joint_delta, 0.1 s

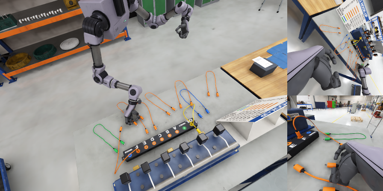R joints -11 17 96 -27 -88 145, 349 -510 13, 45 -27 -85, -61 -79 -7, 13, tips 15 27 109, 23 66 110, 5 44 74, -11 40 66, -27 38 59. L joints 20 32 108 92 -100 69, 454 201 273, -48 -86 -19, -68 23 70, 12, tips 15 -27 108, 23 -66 109, 5 -43 74, -11 -40 66, -27 -37 59. Torso joints 500. Base. Camera 692 -841 893, -34 51 -79, 91 39 -13

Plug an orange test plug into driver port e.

R505496476496517506499t500500500i500500500m500500500r500500500l500500500 L500500500500500500499t500500500i500500500m500500499r500500500l500500500
